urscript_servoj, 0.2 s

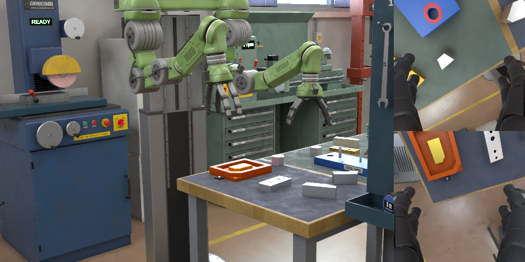R joints -8 -2 94 32 110 164 119, 534 -113 230, 7 8 -99, 100 -5 7, 126, tips 18 -74 147, 18 74 147, -18 74 147, -18 -74 147. L joints 22 -33 91 61 113 161 154, 428 314 136, 5 -6 -100, -43 -90 3, 126, tips 18 74 147, 18 -74 147, -18 -74 147, -18 74 147. Torso joints 736. Base. Camera 1917 -895 476, -88 44 -19, 45 89 -3
servoj([-0.1475, -0.0392, 1.6401, 0.5505, 1.9245, 2.8632, 2.0808]) # right
rq_move(0) # right
set_thumb([0.018, -0.074, 0.147]) # right
set_index([0.018, 0.074, 0.147]) # right
set_middle([-0.018, 0.074, 0.147]) # right
set_ring([-0.018, -0.074, 0.147]) # right
servoj([0.3770, -0.5683, 1.5855, 1.0587, 1.9733, 2.8112, 2.6811]) # left
rq_move(0) # left
set_thumb([0.018, 0.074, 0.147]) # left
set_index([0.018, -0.074, 0.147]) # left
set_middle([-0.018, -0.074, 0.147]) # left
set_ring([-0.018, 0.074, 0.147]) # left
set_torso([0.736])
set_base([0.000, 0.000, 0.0000])

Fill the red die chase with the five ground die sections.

servoj([-0.1496, -0.0569, 1.6593, 0.5536, 1.9202, 2.8667, 2.0789]) # right
servoj([0.3815, -0.5841, 1.5940, 1.0688, 1.9738, 2.8126, 2.6762]) # left
set_base([0.027, -0.005, 0.0004])
